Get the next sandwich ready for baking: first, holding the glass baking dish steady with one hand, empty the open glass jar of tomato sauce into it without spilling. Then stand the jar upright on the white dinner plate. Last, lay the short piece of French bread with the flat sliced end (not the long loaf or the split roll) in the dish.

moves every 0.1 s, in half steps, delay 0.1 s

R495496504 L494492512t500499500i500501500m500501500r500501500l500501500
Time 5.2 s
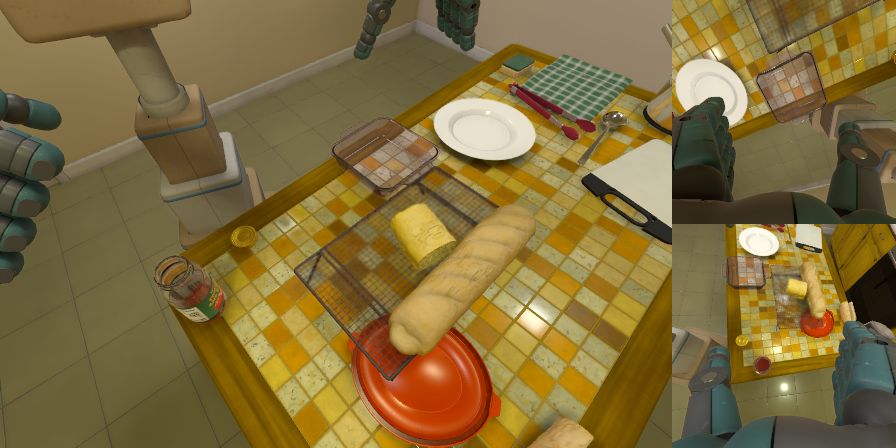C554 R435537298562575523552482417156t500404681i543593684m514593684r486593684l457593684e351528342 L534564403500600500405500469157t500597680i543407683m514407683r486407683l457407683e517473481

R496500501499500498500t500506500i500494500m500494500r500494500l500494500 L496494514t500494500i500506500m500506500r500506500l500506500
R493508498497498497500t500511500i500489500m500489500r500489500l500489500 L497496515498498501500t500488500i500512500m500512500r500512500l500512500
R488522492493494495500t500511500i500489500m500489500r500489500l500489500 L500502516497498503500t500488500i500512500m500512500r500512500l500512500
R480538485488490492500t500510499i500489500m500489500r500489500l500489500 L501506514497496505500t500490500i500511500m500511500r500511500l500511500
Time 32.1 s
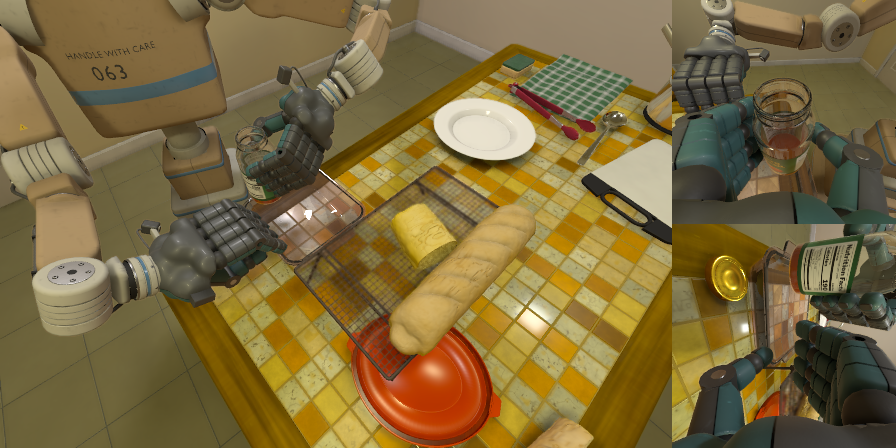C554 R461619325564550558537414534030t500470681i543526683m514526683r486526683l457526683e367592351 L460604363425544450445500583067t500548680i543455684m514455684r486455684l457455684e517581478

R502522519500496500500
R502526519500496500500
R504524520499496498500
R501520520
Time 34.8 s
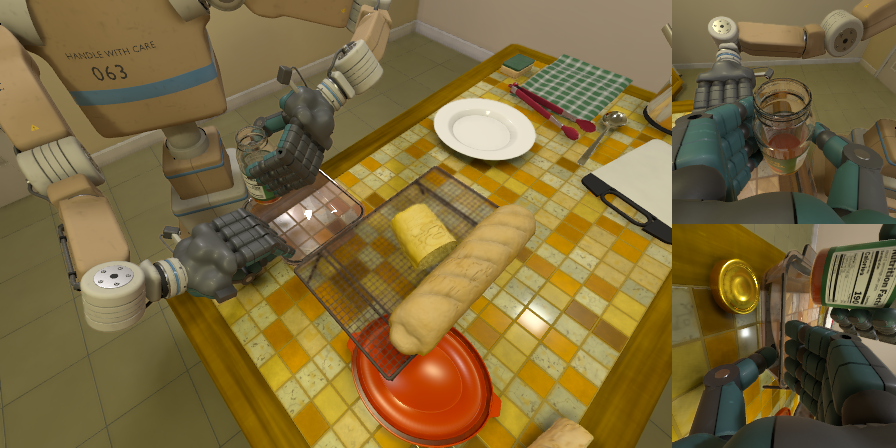C554 R464629331562550561536413535010t500475680i543511683m514511683r486511683l457511683e369595355 L460604363425544450445500583067t500548680i543455684m514455684r486455684l457455684e517581479

Rt500506498i500499499m500499499r500499499l500499499
Rt500510497i500498499m500498499r500497499l500497499
Rt500510497i500497499m500497499r500497499l500497499
Ri500496499m500496499
Rr500496499l500496499
Ri500495499m500495499
R495496504499498498500
Rr500496498
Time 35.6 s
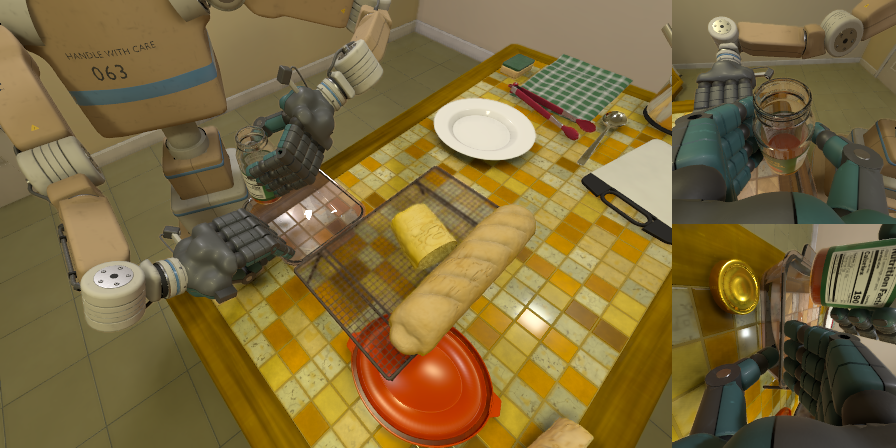C554 R464629331562550561536413535005t500479679i543510683m514510683r486510683l457510683e369595355 L460604363425544450445500583067t500548680i543455684m514455684r486455684l457455684e517581478

hold
L498496504500498500500
L498494504501498502500
L498494507504498505500
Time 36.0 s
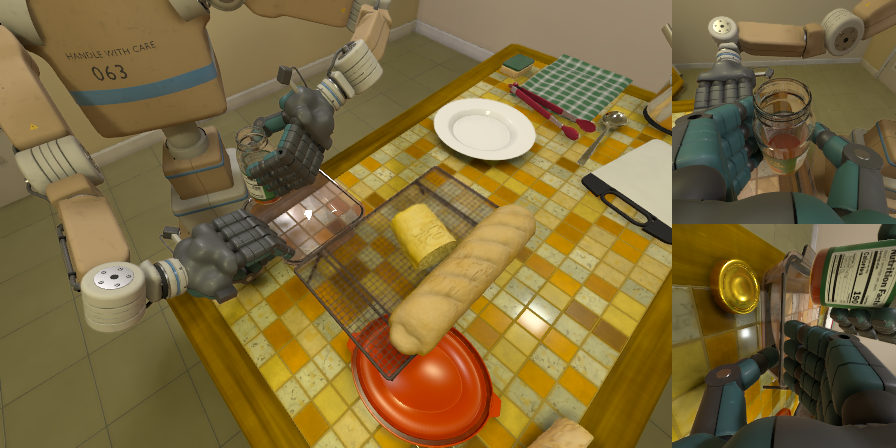C554 R464629331561550561536413535005t500479679i543510683m514510683r486510683l457510683e369594354 L460604363426544450444500583067t500548680i543455684m514455684r486455684l457455684e517581479

L499492508508494509500
L498492510514490514500
Rm500495498 L496490514518488519500
L494490515520488522500
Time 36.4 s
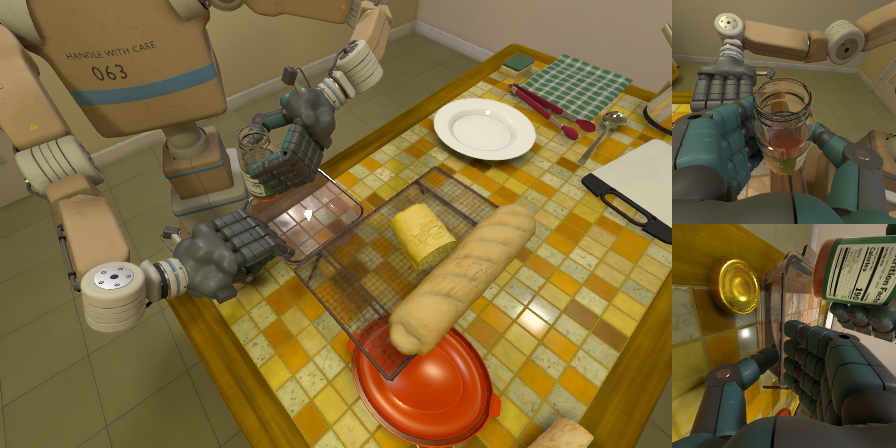C554 R464629331561550561536413535005t500479679i543510683m514510683r486510683l457510683e369594354 L460604364425542449440488579067t500548680i543455684m514455684r486455684l457455684e517579480

Ri500495498 L494490515524486524500
L494490512526486525500
Rr500495498 L493492511526486525500
L495494507523486525500
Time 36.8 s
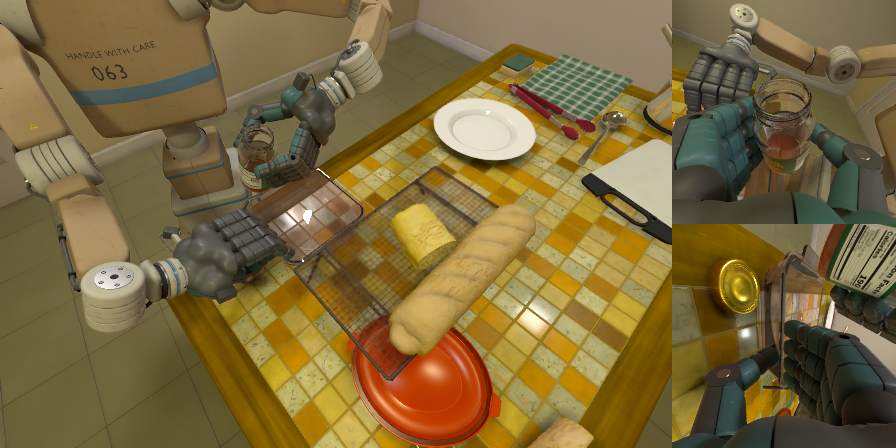C554 R464629331561550561536413535005t500479679i543510683m514510683r486510683l457510683e369594354 L459603367422537449437463569067t500548680i543455684m514455684r486455684l457455684e517575483

L495494507523486525500
L494496505526488525500
L495496504526488525500
L497496503526488525500
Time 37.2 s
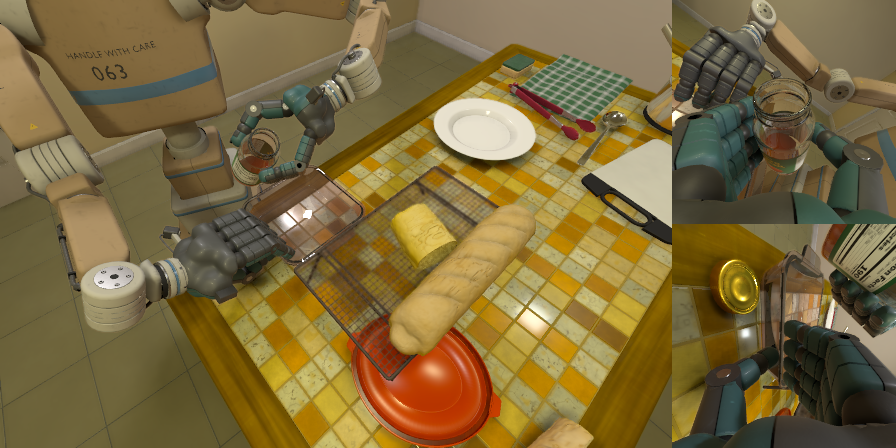C554 R464629331561550561536413535005t500479679i543510683m514510683r486510683l457510683e369594354 L458603367421531447441440553067t500548680i543455684m514455684r486455684l457455684e516577485

L498494501526490525500
L497494500526490525500
L499494498526490525500
L500494497526490525500
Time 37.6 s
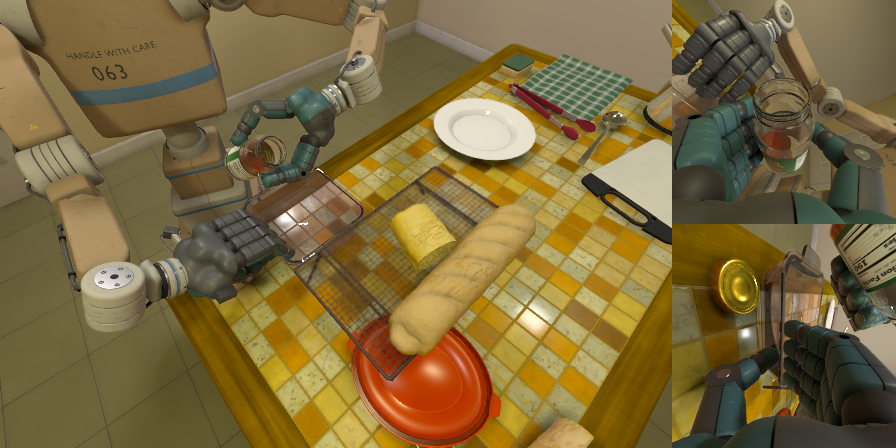C554 R464629331561550561536413535005t500479679i543510683m514510683r486510683l457510683e369594354 L458603367420526446451420535067t500548680i543455684m514455684r486455684l457455684e515582485

L503494497526490525500
L502494496526492525500
L502494496526492525500
L502492496527492527500
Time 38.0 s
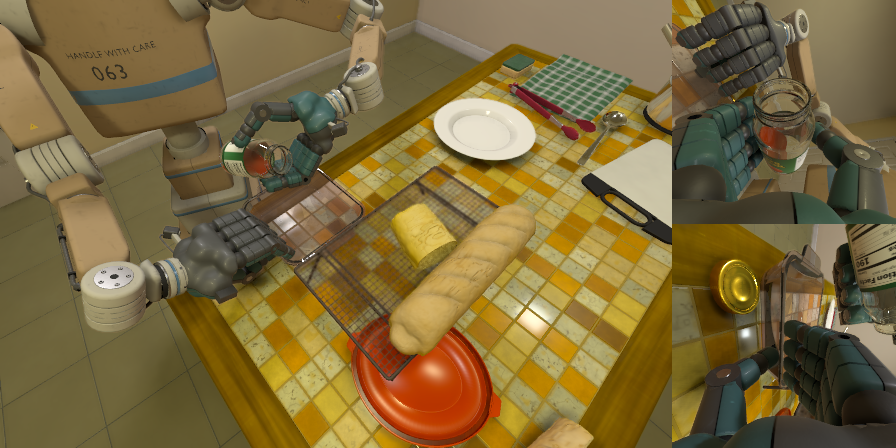C554 R464629331561550561536413535005t500479679i543510683m514510683r486510683l457510683e369594354 L459602365419521446466407515067t500548680i543455684m514455684r486455684l457455684e513586485

L503492497527492527500
L506492495526494525500
L507490492524494527500
L507488492525494528500
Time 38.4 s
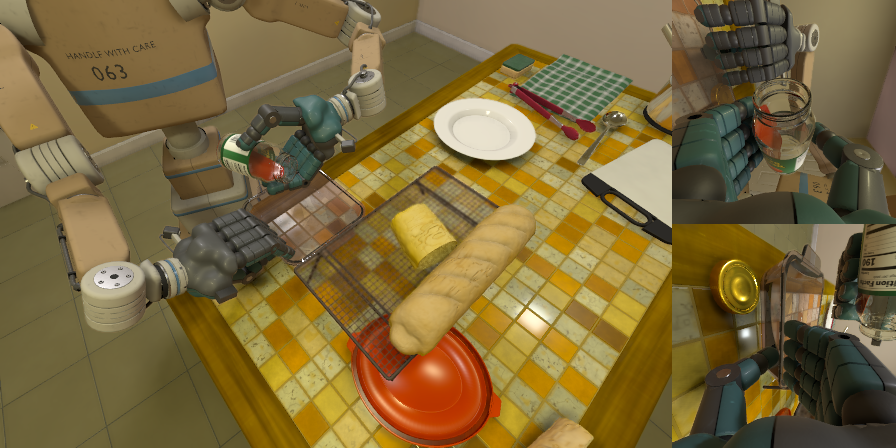C554 R464629331561550561536413535005t500479679i543510683m514510683r486510683l457510683e369594354 L461602364418515445486401494067t500548680i543455684m514455684r486455684l457455684e511591484

L509488492527494527500
L511488491527496527500
L512486490525496528500
L512486490524496527500
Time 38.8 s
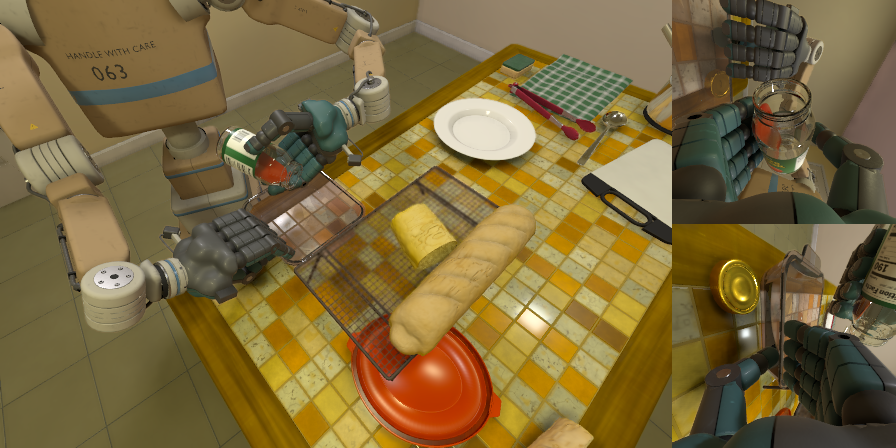C554 R464629331561550561536413535005t500479679i543510683m514510683r486510683l457510683e369594354 L463600361417509445507404474067t500548680i543455684m514455684r486455684l457455684e510595482

L515484490523498528500
L515482490522500531500
L517482489522500531500
L517482489522500531500
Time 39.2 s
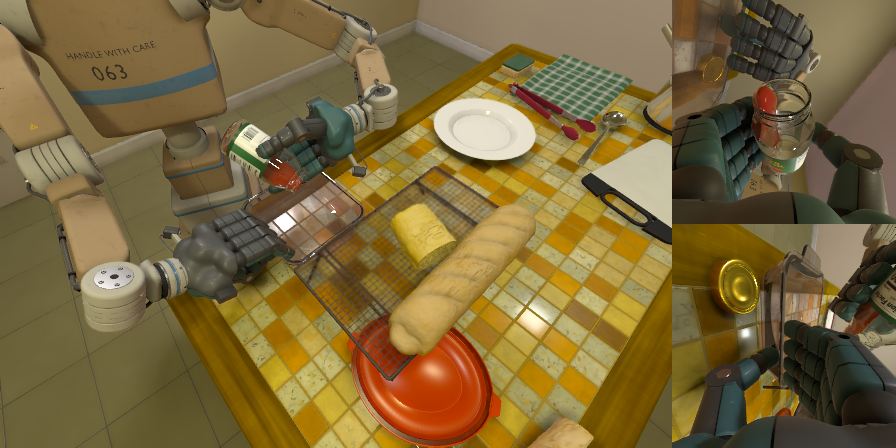C554 R464629331561550561536413535005t500479679i543510683m514510683r486510683l457510683e369594354 L467597359417500445528414457067t500548680i543455684m514455684r486455684l457455684e509598478

Rr500494497 L520482489522500531500
Rt500506498 L520480489521502532500
L520478489520502531500
L518478491520504531500
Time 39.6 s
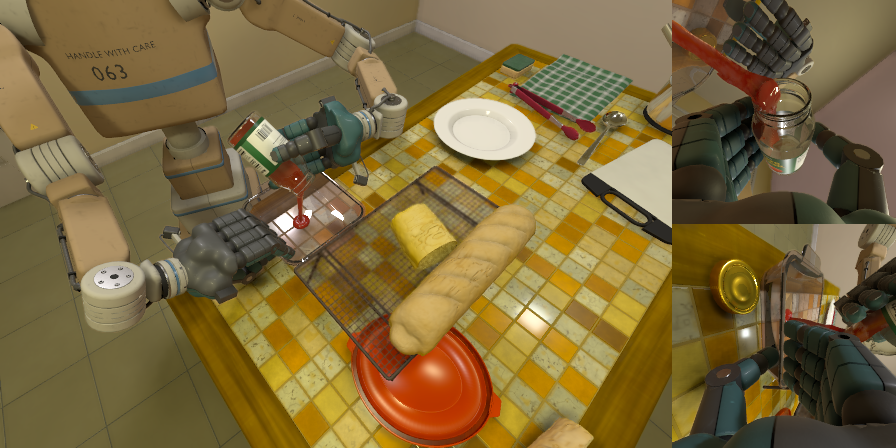C554 R464629331561550561536413535005t500479679i543510683m514510683r486510683l457510683e369594354 L472594356417489445546431444067t500548680i543455684m514455684r486455684l457455684e507602474

L519478492520504531500
L518478491518504529500
L515480493517504525500
L511482494514504520500
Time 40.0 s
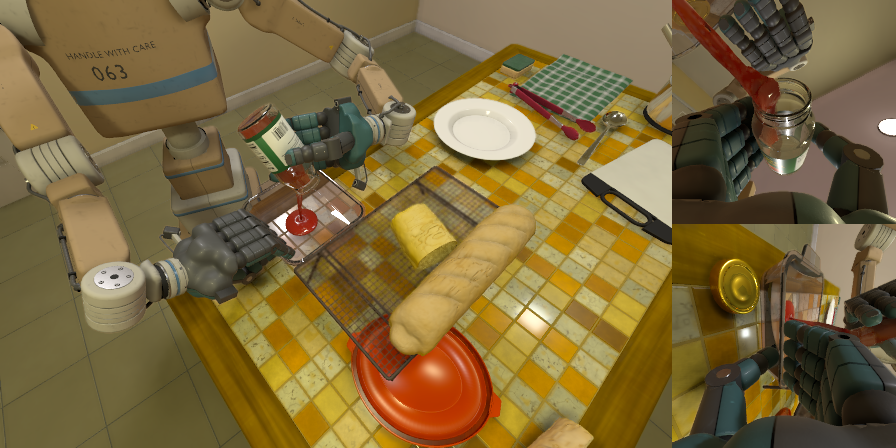C554 R464629331561550561536413535005t500479679i543510683m514510683r486510683l457510683e369594354 L477590354419479446557452433067t500548680i543455684m514455684r486455684l457455684e506605471

L507486497509504514500
L502490499505502509500
L500492500504500505500
L498494501503500503500
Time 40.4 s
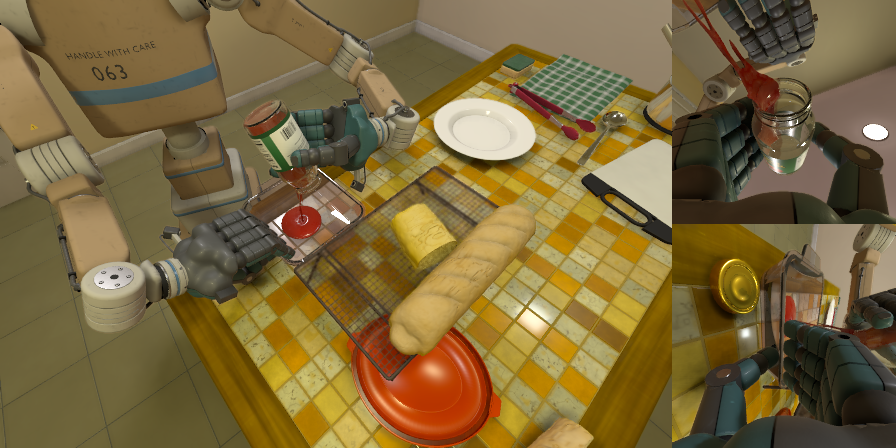C554 R464629331561550561536413535005t500479679i543510683m514510683r486510683l457510683e369594354 L478588353420475446560462429067t500548680i543455684m514455684r486455684l457455684e506606468

L498494501
L498494501
L498492501501500502500
hold
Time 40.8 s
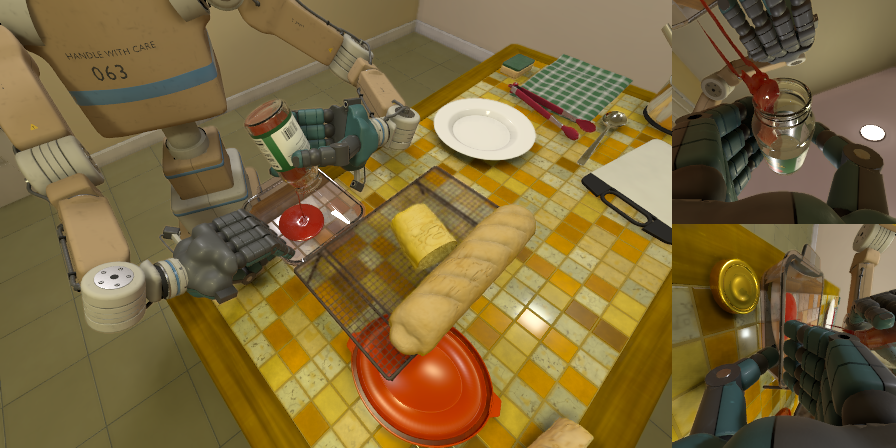C554 R464629331561550561536413535005t500479679i543510683m514510683r486510683l457510683e369594354 L479588353420475446560464429067t500548680i543455684m514455684r486455684l457455684e506606468

L498494501501502502500
L498494501501502502500
Rt500506499
L498494501501500502500
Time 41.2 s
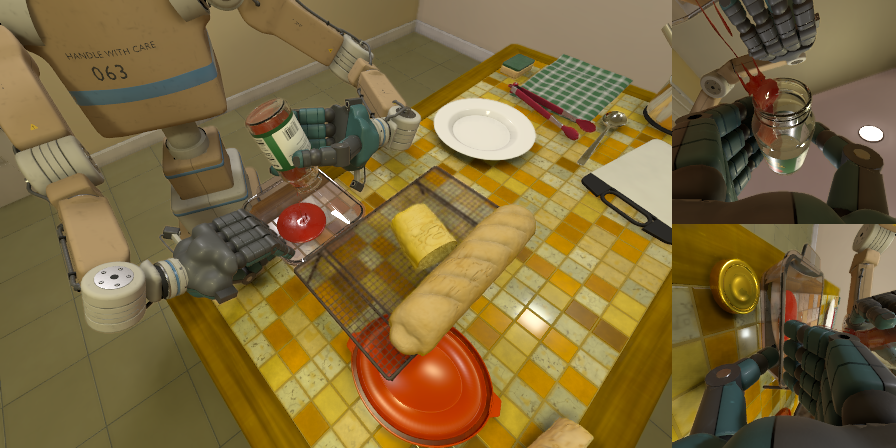C554 R464629331561550561536413535005t500479679i543510683m514510683r486510683l457510683e369594354 L479588353420474446560466427067t500548680i543455684m514455684r486455684l457455684e506606468

hold
Rt500506498 L498494501501500502500
L498494501501500502500
L498494501501500502500
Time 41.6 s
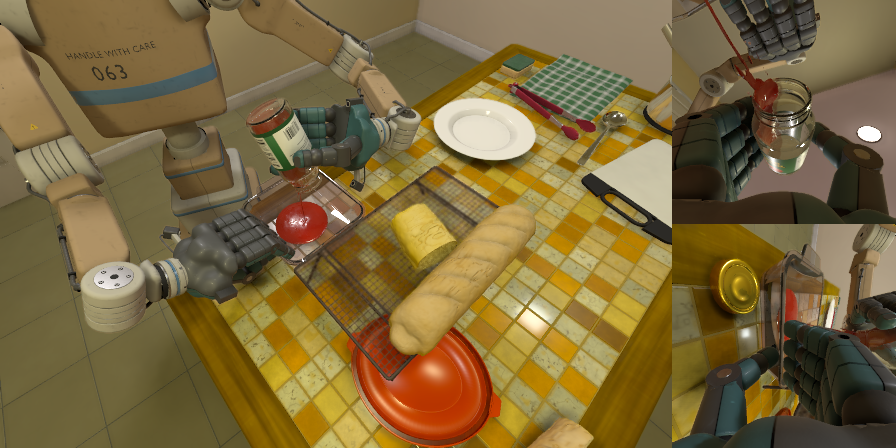C554 R464629331561550561536413535005t500479680i543510683m514510683r486510683l457510683e369594354 L479587353420474446560467427067t500548680i543455684m514455684r486455684l457455684e506606468

L498494501501500502500
L498494501501500502500
L498494501501502502500
L498494501500502503500
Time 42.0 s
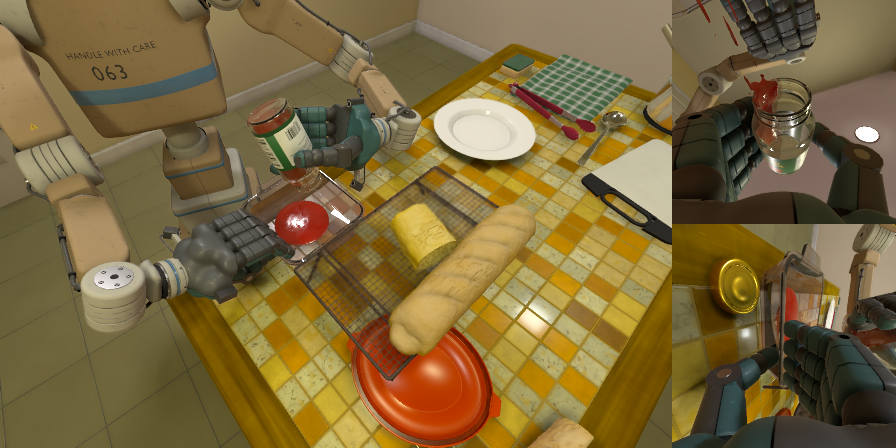C554 R464629331561550561536413535005t500479680i543510683m514510683r486510683l457510683e369594354 L480587352420473446560469427067t500548680i543455684m514455684r486455684l457455684e506606468

L498494501500500503500
L498494501501500502500
hold
L498494501501500502500
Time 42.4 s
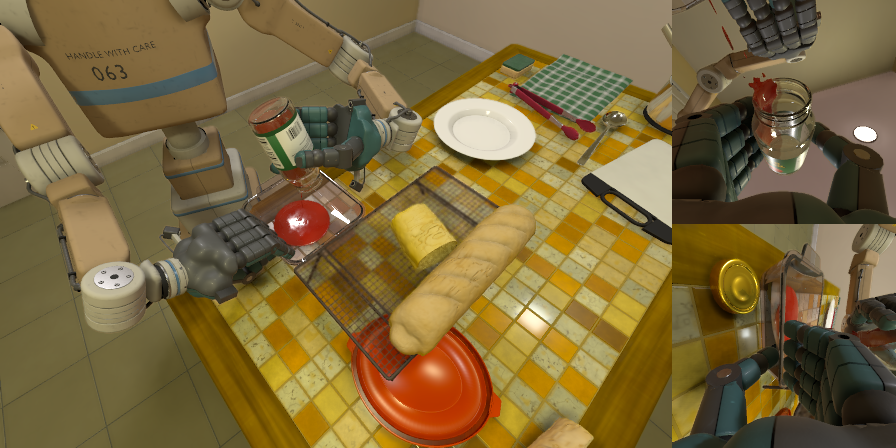C554 R464629331561550561536413535005t500479680i543510683m514510683r486510683l457510683e369594354 L480587352420472447560470426067t500548680i543455684m514455684r486455684l457455684e506607467

hold
L498494501501500502500
hold
hold
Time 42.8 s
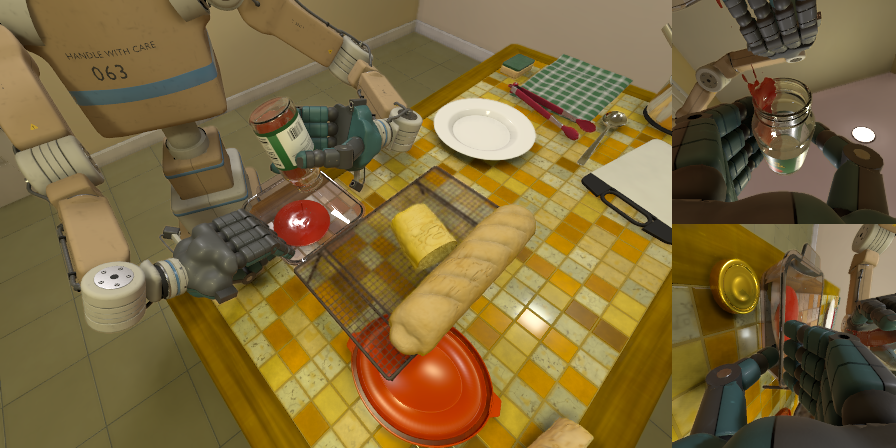C554 R464629331561550561536413535005t500479680i543510683m514510683r486510683l457510683e369594354 L480587352421472446560471426067t500548680i543455684m514455684r486455684l457455684e506607467

hold
L497494503501502502500
hold
L496494501500500500500
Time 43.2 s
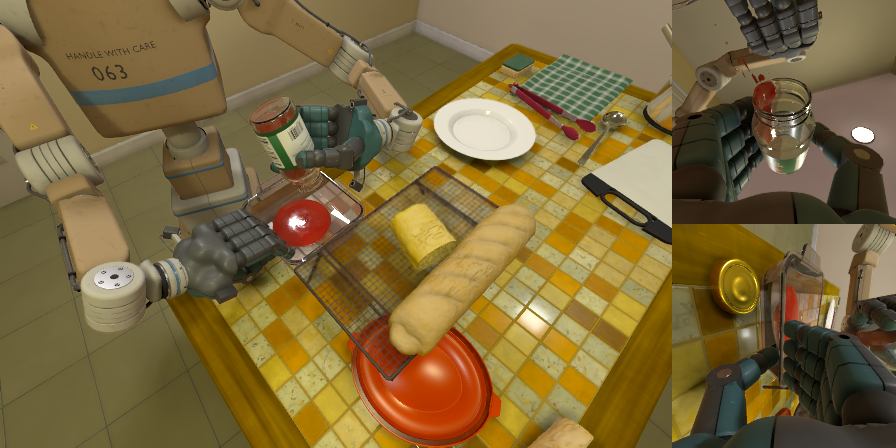C554 R464629331561550561536413535005t500479680i543510683m514510683r486510683l457510683e369594354 L481586352420471447560472425067t500548680i543455684m514455684r486455684l457455684e506607467

hold
hold
hold
hold
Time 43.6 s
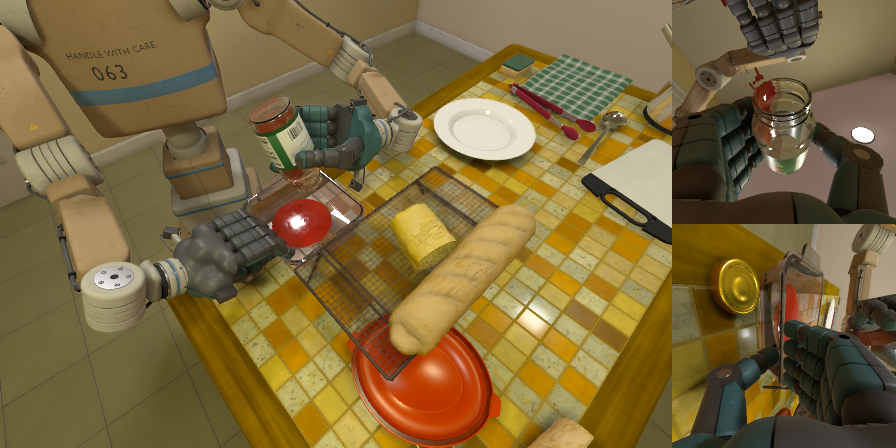C554 R464629331561550561536413535005t500479680i543510683m514510683r486510683l457510683e369594354 L480586352420471447560472425067t500548680i543455684m514455684r486455684l457455684e506607467

hold
hold
hold
hold
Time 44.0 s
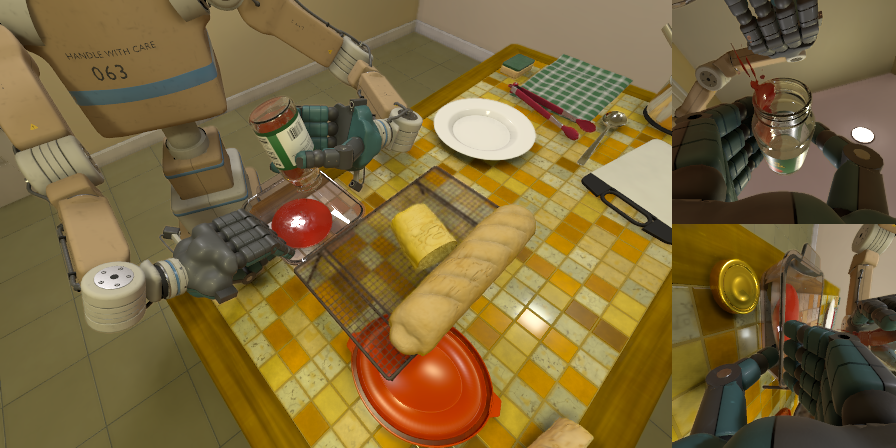C554 R464629331561550561536413535005t500479680i543510683m514510683r486510683l457510683e369594354 L480586352420471447560472425067t500548680i543455684m514455684r486455684l457455684e506607467

hold
hold
Ri500496498r500493496l500496498
L497494503501500502500
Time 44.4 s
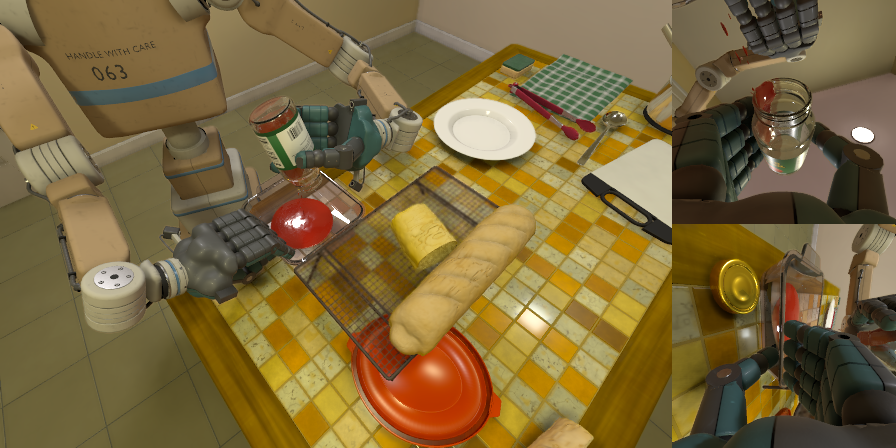C554 R464629331561550561536413535005t500479680i543510683m514510683r486510683l457510683e369594354 L480586352420471447560472425067t500548680i543455684m514455684r486455684l457455684e506607467

hold
L497494500
L497494500
hold
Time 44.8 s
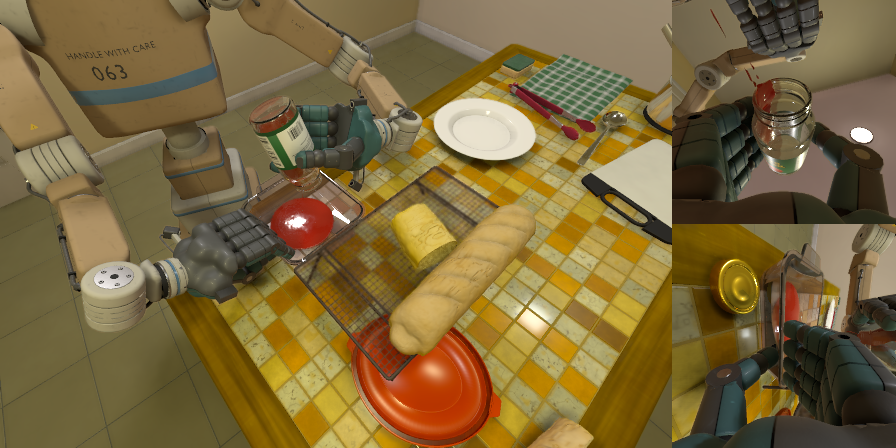C554 R464629331561550561536413535005t500479680i543510683m514510683r486510683l457510683e369594354 L480586352421471446560473425067t500548680i543455684m514455684r486455684l457455684e506607467

L497494503501500502500
hold
hold
L498494501
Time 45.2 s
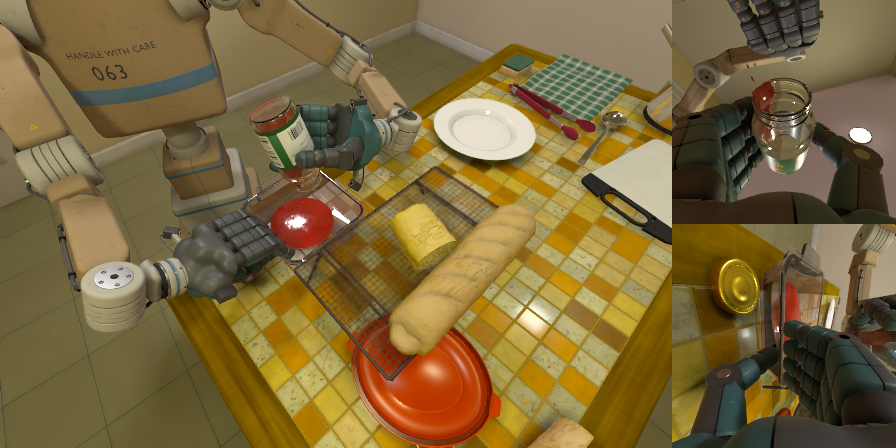C554 R464629331561550561536413535005t500479680i543510683m514510683r486510683l457510683e369594354 L480586352421471446561474425067t500548680i543455684m514455684r486455684l457455684e505607467

L498494501500502500500
hold
L497496503501500502500
L497494503
